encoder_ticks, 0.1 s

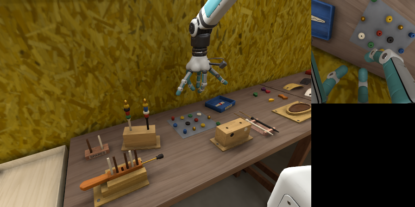R joints -12 49 74 0 56 -74, 702 138 145, 1 0 -100, 6 100 0, 157, tips 0 -124 124, 17 -6 147, 69 95 129, -11 15 147, -37 -12 146. Torso joints 782. Base. Camera 58 343 424, 89 -1 -46, -5 -100 -7
1910,2610,2891,2047,2685,1201,157,0,-124,124,17,-6,147,69,95,129,-11,15,147,-37,-12,146,782,0,0,2048

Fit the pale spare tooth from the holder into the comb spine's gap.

1863,2572,2914,2049,2704,1246,157,0,-124,124,16,-6,147,69,95,130,-11,15,147,-37,-12,146,782,0,0,2048
